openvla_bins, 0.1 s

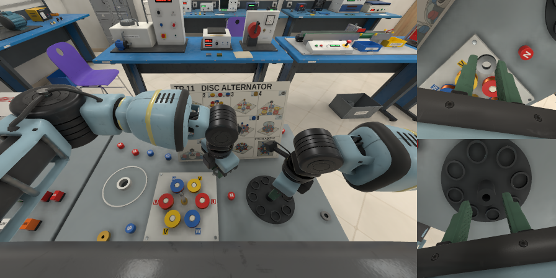R 215 158 445, 0 64 76, 71 -54 46, 44. L 29 104 472, 0 64 77, 58 63 -52, 27. Base. Head 0 50. Camera 517, 0 -64 -77

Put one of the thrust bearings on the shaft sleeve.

128 128 128 128 128 128 103 111 132 117 128 130 131 39 128 128 128 128 128
